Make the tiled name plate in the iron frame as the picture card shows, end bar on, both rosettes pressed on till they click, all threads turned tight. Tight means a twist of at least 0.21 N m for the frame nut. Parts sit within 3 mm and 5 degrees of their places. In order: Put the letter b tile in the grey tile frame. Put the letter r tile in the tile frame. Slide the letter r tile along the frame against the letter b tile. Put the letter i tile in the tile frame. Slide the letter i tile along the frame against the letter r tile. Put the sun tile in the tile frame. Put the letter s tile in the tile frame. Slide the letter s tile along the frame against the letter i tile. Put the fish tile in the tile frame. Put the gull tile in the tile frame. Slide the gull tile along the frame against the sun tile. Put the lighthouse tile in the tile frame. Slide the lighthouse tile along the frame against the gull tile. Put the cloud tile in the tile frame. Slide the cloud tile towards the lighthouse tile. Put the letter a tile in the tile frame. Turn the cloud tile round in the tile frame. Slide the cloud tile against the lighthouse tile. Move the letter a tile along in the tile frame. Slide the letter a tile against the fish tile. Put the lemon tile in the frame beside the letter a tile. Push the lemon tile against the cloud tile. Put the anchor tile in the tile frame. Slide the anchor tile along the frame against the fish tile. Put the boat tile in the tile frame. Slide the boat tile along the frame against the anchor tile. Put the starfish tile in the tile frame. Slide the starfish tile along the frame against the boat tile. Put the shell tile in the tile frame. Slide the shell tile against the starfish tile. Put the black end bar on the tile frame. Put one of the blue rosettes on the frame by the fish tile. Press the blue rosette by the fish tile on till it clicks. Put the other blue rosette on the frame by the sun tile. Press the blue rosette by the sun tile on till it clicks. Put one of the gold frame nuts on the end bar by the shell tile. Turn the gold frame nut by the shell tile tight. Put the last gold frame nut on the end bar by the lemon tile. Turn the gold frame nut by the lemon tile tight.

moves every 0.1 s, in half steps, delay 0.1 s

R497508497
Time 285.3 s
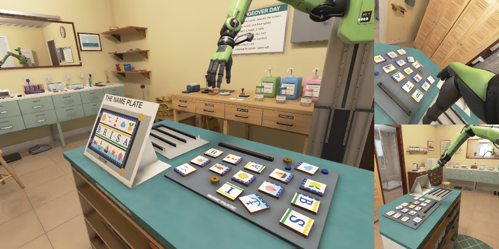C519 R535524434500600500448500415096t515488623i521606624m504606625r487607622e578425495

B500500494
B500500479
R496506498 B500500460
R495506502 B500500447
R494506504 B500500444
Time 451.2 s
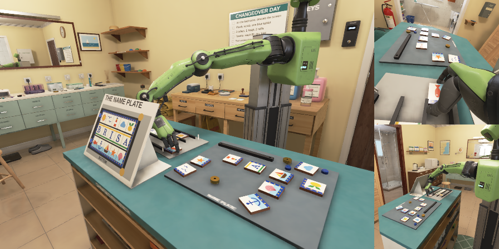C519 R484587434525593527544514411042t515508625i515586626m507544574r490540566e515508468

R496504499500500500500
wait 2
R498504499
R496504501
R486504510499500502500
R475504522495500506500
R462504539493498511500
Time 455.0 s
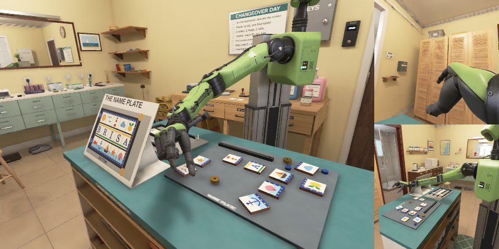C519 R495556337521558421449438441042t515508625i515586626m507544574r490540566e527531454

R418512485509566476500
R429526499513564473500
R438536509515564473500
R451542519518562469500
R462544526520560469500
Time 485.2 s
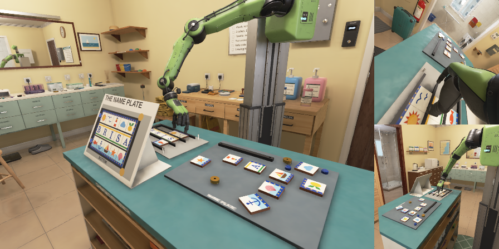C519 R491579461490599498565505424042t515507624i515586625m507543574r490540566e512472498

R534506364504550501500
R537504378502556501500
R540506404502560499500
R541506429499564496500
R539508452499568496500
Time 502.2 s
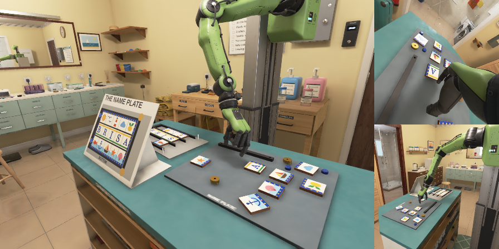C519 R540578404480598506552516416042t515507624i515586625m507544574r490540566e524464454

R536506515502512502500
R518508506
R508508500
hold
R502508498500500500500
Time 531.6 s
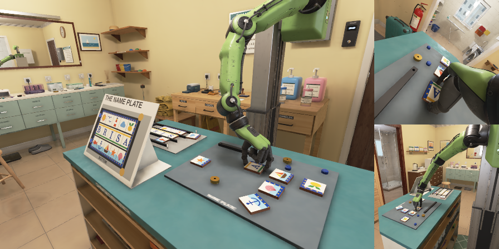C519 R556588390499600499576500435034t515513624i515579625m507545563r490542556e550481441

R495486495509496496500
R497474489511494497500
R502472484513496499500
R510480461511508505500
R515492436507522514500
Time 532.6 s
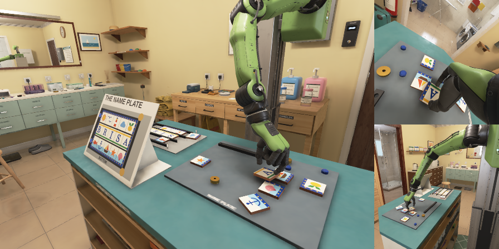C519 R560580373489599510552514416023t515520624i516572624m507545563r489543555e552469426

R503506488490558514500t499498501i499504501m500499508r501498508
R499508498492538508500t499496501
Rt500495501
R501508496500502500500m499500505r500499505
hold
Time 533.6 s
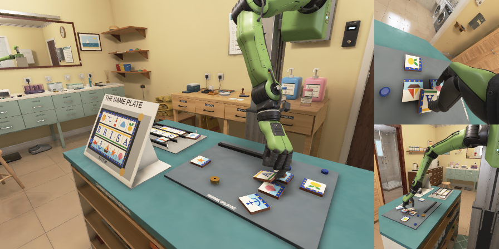C519 R560580371485598509518512402032t515514625i515580625m506543574r490540566e553467425

R478512490500470484500t500498500
R477508494496468482500
R477506500494468482500
R478500506493468481500
R480498513491468481500
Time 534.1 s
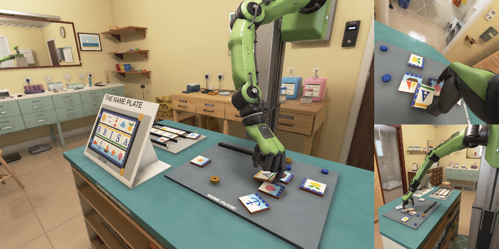C519 R555580370497600506544507411042t515508625i515586625m506543574r490540566e553474430

R481494518486468482500
R484494523484468481500
R486492527484472481500
R492494523489480487500
R494496515492486492500
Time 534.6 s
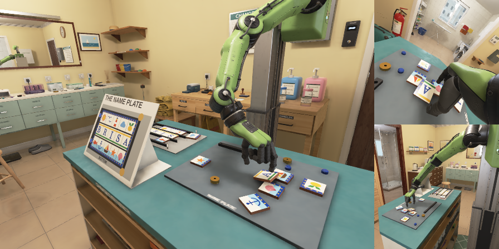C519 R552577375513599496567488427042t515508625i515586625m506543574r490540566e555483434

R497500505
hold
hold
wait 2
R512518493501506498500
R526532488499510498500
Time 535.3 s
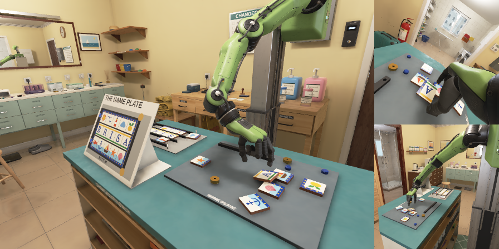C519 R551576377517598493571483432042t515508625i515586625m506543574r490540566e555485435

R533538486499512498500
R528538487498510499500
R519536493495506503500
R507534498494504507500
R501528498494502507500
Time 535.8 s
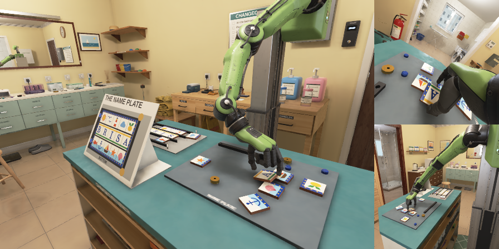C519 R558583375517598490565481426042t515508625i515586625m506543574r490540566e557489437

R499524498495502505500
hold
hold
hold
hold
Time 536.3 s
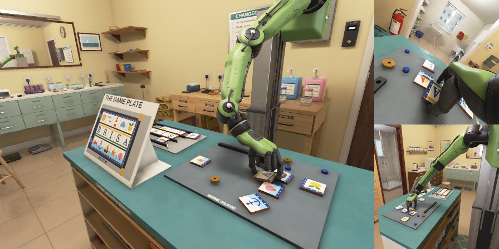C519 R558586375513598487565481426042t515508624i515586625m506543574r490540566e558491438

Rt499508500i500491500
R499512498t499502500i500497500
Rt500507500i501494500m500500499r500501498
Rt500511499i501493499m501500497r500500497
Rr500500497
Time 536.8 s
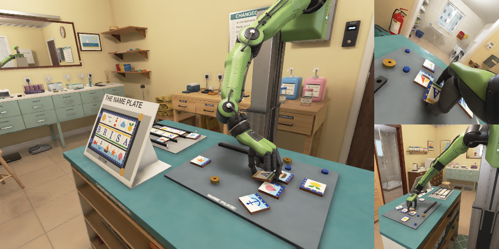C519 R558586376513598487565482426038t515509624i515581625m506543574r490540566e558491438

Rt500511499i500493499m500500497r500500497
Rt500511500i500493500m500500497r500500497
Rm500500497r500500497
Rt500512500m500500497r500500497
Rt500512499i501493499m500500497r500501497
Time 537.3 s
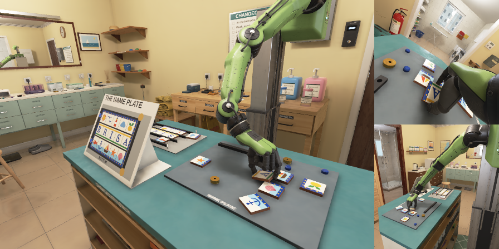C519 R558586376513598487565482426034t515511624i515577625m506544569r490540561e558491438

hold
R500504492501498498500m500500497r500501498
R500492492502496494500
R496478491506494493500
R494470492508492494500i500491499m500501498r500501499
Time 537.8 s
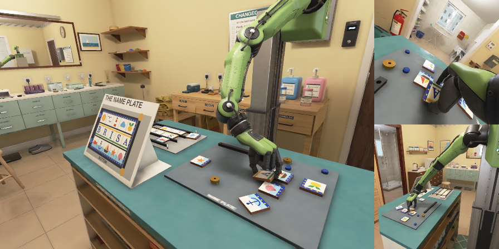C519 R558585375515598488566482427033t515513624i515578625m506544564r490541557e558490437

R497476487511500499500
R497492474511512505500
R498504462513524512500
R497512456514534518500
R499512458513540520500
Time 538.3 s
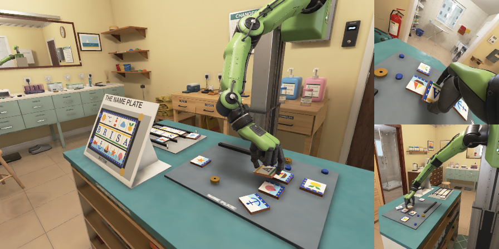C519 R558580371513599497561490422034t515513624i514578625m506545563r490542556e555483433

R498512468511544520500
R500510477507546519500
R502506484505546520500
R502504494501546519500
R501506511500546516500
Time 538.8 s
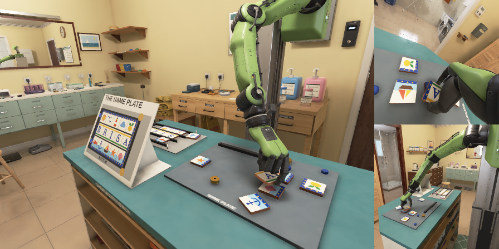C519 R557581365496600505527506404034t515513624i514578625m506545563r490542556e553474428

R499506527498546514500
R497502543496548514500
R498494547492546514500
R501486544490542514500
R501482533489532511500
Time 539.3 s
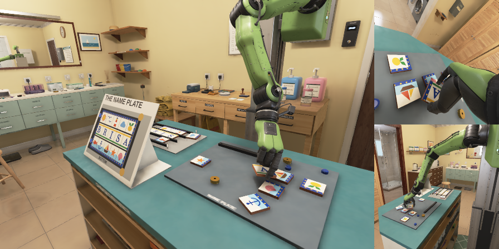C519 R556580373486599506485504401034t515513624i514578625m506545563r490542556e552468427

R503484521492522508500
R501492513495512505500
hold
hold
R499504502
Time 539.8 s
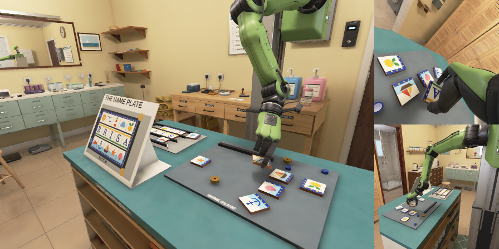C519 R557576378480598502467496406034t515513624i514578625m506545563r490542556e552465426

hold
hold
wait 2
R501504498
R499504498
hold
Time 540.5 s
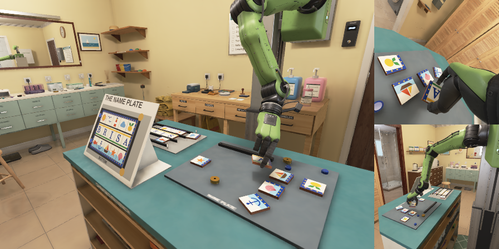C519 R556576378480598502468496405034t515513624i514578625m506545563r490542556e552465425

hold
R501504498t499510499i502491499r500501499
hold
B500500499
B500500493
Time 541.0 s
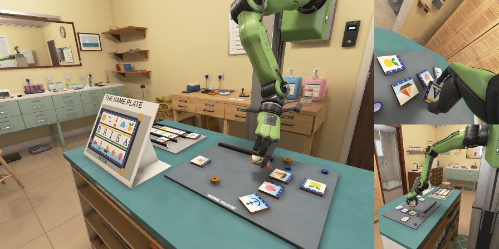C519 R556576378480598502468496405034t514513624i515578625m506545563r490543555e552465425

B500500480
B500500464
R498506501 B500500450
Rt501510499i500491499 B500500439
R498504502 B500500431
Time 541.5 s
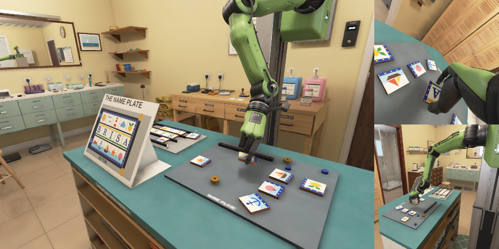C519 R544576385480598504459496409034t514513624i516578625m506545563r490543555e544465433

B500500426
R500504500 B500500422
B500500423
Rt502510499 B500500426
B500500434
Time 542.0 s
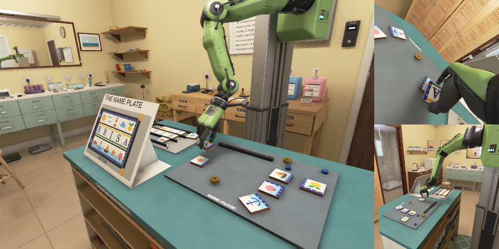C519 R514576414482598509437496423034t514513624i515578625m506545563r490543555e527465460

B500500443
B500500455
R503504497500500502500 B500500468
B500500483
R503504497
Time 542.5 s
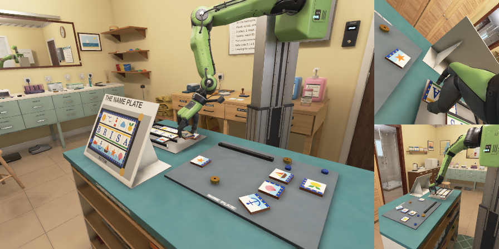C519 R497576439484598512423496436033t515513624i515578625m506545563r490543555e518465482

hold
R501504498
hold
hold
hold
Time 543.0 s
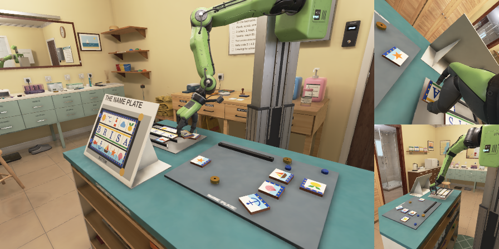C519 R497576440484598513423495437033t515513624i515578625m506545563r490543555e518465483

hold
R502504499
hold
hold
hold
R498506507496510499500
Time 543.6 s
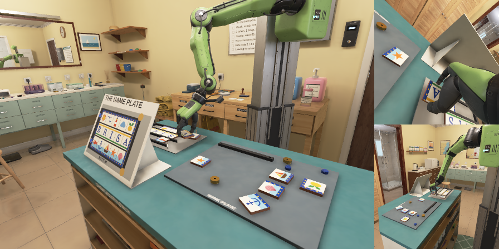C519 R497576440484598512423495437033t515513624i515578625m506545563r490543555e518465483

R497506518490520501500
R497506530484536501500
R497506539477546501500
R496506535478542503500
R497506526484530503500
